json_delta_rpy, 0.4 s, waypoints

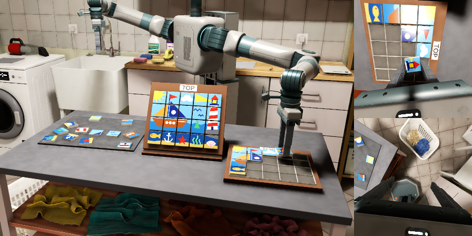R 508 -278 301, 0 0 -100, -35 -94 0, 128. L 199 820 67, 1 0 -100, -53 -85 0, 51. Base. Camera 1128 1608 610, -48 -81 -35, -86 51 0

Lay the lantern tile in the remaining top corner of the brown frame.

{"right": {"position": {"x": 0.2, "y": -0.6, "z": 0.1}, "rotation": {"roll": 0.1, "pitch": 0.0, "yaw": 0.0}}, "left": {"position": {"x": -71.6, "y": 17.5, "z": -9.2}, "rotation": {"roll": -0.1, "pitch": 0.5, "yaw": -10.1}, "grip": 0.34}, "base": {"forward": -0.1, "left": 0.5, "turn_left": -0.1}}
